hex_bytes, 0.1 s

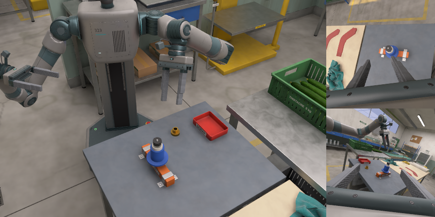R -489 762 1034, 97 7 -22, -20 -20 -96, 128. L 37 721 866, -10 85 -52, -74 29 61, 65. Base. Camera 1049, 1 66 75, 100 -1 0

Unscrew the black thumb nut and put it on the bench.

80080080080080080000083D8178AF79576D8917DC800800800
